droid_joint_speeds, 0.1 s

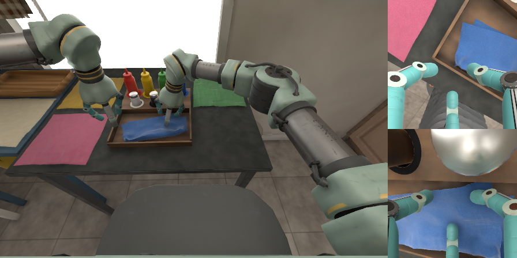R joints 87 -1 -94 61 -108 85 -22, 570 110 31, 1 26 -97, -52 -82 -23, 59, tips 0 -38 147, 32 18 146, -33 19 147. L joints 110 49 -105 110 -116 108 -1, 467 272 135, 2 9 -100, 90 -43 -2, 46, tips 0 31 147, 27 -16 147, -27 -16 147. Torso joints 281. Base. Head 0 50. Camera 103 2 511, 64 0 -77, 0 -100 0

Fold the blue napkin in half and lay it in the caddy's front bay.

[0.00, 0.09, 0.00, 0.15, -0.02, -0.02, 0.08, 0.57, 0.000, 0.000, 0.000, 0.000, 0.000, 0.000, 0.000, 0.000, 0.000, 0.00, 0.00, 0.00, 0.00, 0.00, 0.00, 0.00, 0.68, 0.000, 0.000, 0.000, 0.000, 0.000, 0.000, 0.000, 0.000, 0.000, 0.000, 0.000, 0.000, 0.00, 0.00, 0.00]
